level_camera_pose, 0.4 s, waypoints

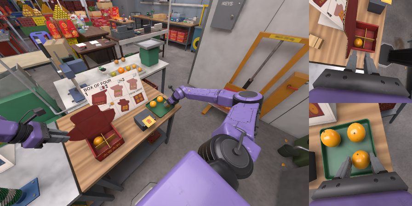R 111 629 603, -34 87 36, 73 0 69, 55. L -412 446 215, 35 88 33, 70 -1 -71, 24. Base. Head -38 46. Camera 1480, 0 72 69, 100 0 0
R528657401466587536573500569055 L397612304535588533570499429024 B500500500 E500500

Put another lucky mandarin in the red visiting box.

R528656401466587536573500569052
